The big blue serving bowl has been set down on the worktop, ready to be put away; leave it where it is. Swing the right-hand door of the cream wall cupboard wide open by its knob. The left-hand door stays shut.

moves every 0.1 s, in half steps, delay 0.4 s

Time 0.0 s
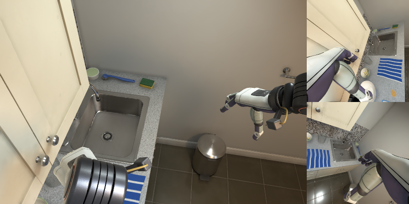C548 R560634356500600500441500581093t515490622i521603619m504605623r487605619l472601598e644632337 L467630311500600500559500419093t515510622i521397619m504395623r487394619l472399598e466631226

hold
R494500500501498502500t500504500i500497501m500496500r500496500l500498501
R485502501504494505500t500507500i500494502m500493500r500493500l500495503
R467506507508488510500t500510500i500491503m500490500r500490500l500493504
R448510513512482517500t500511500i500490503m500489500r500490500l500494503
R430514517514478523500t500511500i500489502m500489500r500489500l501493503
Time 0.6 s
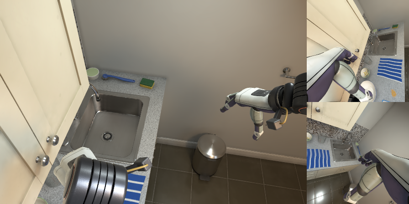C548 R560634357500600500441500581093t515490622i521603619m504605623r487605619l472601598e644632337 L467630311500600500559500419093t515510622i521397619m504395623r487394619l472399598e466631226

R421518522515476525500t500511500i500489501m500489500r500489500l501492503
R415520524515476527500t500510500i500489501m500489500r500489500l501491503 L501498497
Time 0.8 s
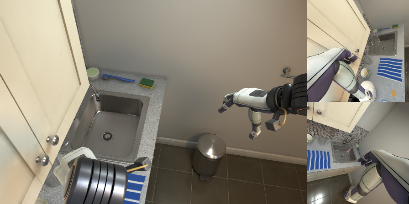C548 R558634357497600502438497579090t515495622i521599620m504600623r488600620l472598600e643632337 L467631311500600500559500419093t515510622i521397619m504395623r487394619l472399598e466631226

R414522527515476527500t500507500m500489500r500489500l500490503e485524524
R412524528513476527500t500506500i500494500m500495500r500496500l500491502e481524525
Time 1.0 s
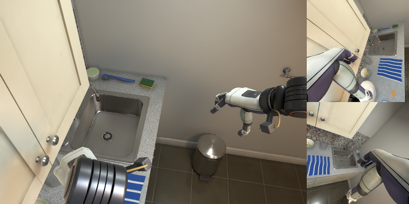C548 R551636359490599506433488574077t515502622i521593622m504593623r488594620l472594602e643634339 L467631311500600500559500419093t515510622i521397619m504395623r487394619l472399598e466631226

R410526526513474527500t500505500i500497500m500495500r500496500l500498501e474530530
R408528527514474529500t500505500m500498500l500498500e469534532 L500500500
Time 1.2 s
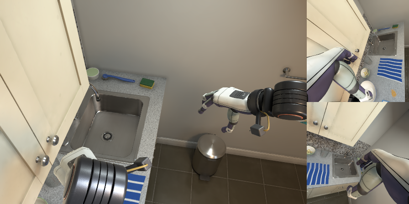C548 R541638362480597510428478566063t515508622i521586623m504587623r488587620l472589604e641637342 L467630311500600500559500419093t515510622i521397619m504395623r487394619l472399598e466631226

R408528527512476530500t500500499i500498500l500499500e464534531
R407528525512476530500t500501500e457532529
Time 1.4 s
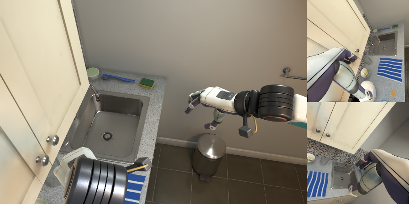C548 R531640365470594514425468558053t515513622i521581623m504580623r488580620l472583606e639639344 L467630311500600500559500419093t515510622i521397619m504395623r487394619l472399598e466631226

R406530521512476530500i500499500m500498500
R406532517510476530500t501511498i500494499m500496499
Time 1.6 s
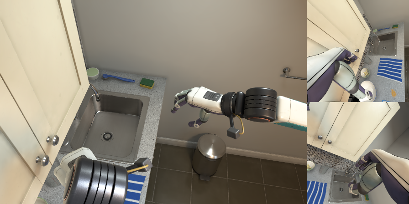C548 R521643368459590515424458548048t515516622i521579623m504578623r488579620l472581606e636642348 L467630310500600500559500419093t515510622i521397619m504395623r487394619l472399598e466631225

R407532512510478530500t500500499i500499500m500500499
R408532508511480532500t500499500m500501500l501498501
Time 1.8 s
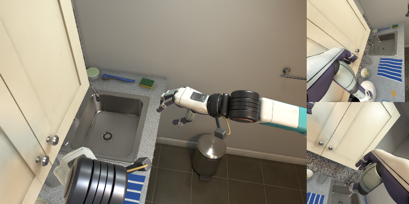C548 R510646370449585514425448539046t515517622i521578623m504577623r488578620l472580606e632646351 L467630311500600500559500419093t515510622i521397619m504395623r487394619l472399598e466631225

R408532504510480535500i500503500
R408534495508482535500l500499500
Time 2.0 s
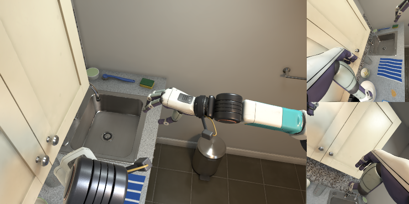C548 R499649372439578513427438530045t515517622i521577623m504577623r488578620l472580607e627649354 L467630311500600500559500419093t515510622i521397619m504395623r487394619l472399598e466631226

R409536486508484535500l500501500
R409536480506486536500
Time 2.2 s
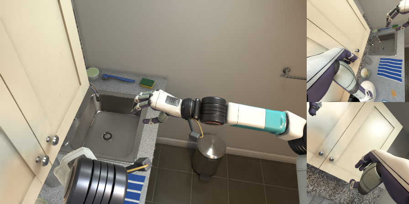C548 R489652374429570510433429522039t516521621i521575623m504575622r488578620l472580607e620654357 L467630311500600500559500419093t515510622i521397619m504395623r487394619l472399598e466631226

R410534478505492539500
R408534472505496540500
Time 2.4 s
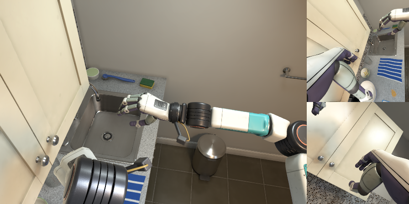C548 R478655373420560507441420514043t515518622i521577623m504577623r488578620l473578607e613659360 L467630311500600500559500419093t515510622i521397619m504395623r487394619l472399598e466631226

R408536472505500539500
R408534472503504535500
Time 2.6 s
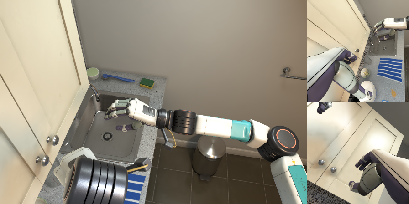C548 R468659371413549503451413508044t515518622i521577623m504577623r488578620l473579607e603671362 L467630311500600500559500419093t515510622i521397619m504395623r487394619l472399598e466631226

R409530476503506528500
R416524482503506520500
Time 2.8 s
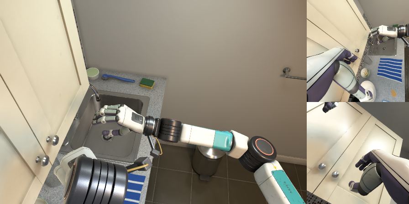C548 R458662368407536501464407505044t515518622i521577623m504577623r488578620l473579607e592687362 L467630311500600500559500419093t515510622i521397619m504395623r487394619l472399598e466631226

R427516489
R439512495501502504500
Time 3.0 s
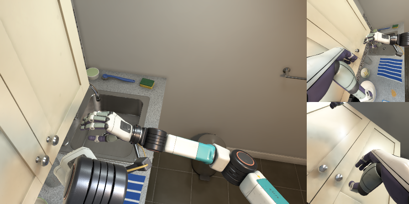C548 R448665365403523501477403504044t515518622i521577623m504577623r488578620l473579607e579701356 L467630311500600500559500419093t515510622i521397619m504395623r487394619l472399598e466631226

R453506499r500499500e449454469
R468504500t500504500i500496500m500496500r500495500l500496501e463458479
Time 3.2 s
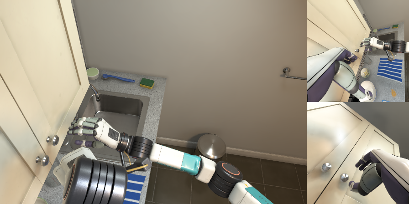C548 R438668363401514503486401503044t515518622i521577623m504577623r488578620l473579607e567708348 L467630311500600500559500419093t515510622i521397619m504395623r487394619l472399598e466631226

R482500502t500507500i500493500m500493500r500492500l500493501
R490500501t500510500i500490500m500490500l500490501
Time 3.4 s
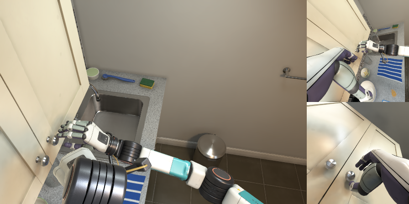C548 R430670362401511504489401502044t515518622i521577623m504577623r488578620l473579607e558706342 L467630311500600500559500419093t515510622i521397619m504395623r487394619l472399598e466631226

Rt500504500i500493500m500495500r500494500l500495500
Rt500503500i500499500m500495500r500495500
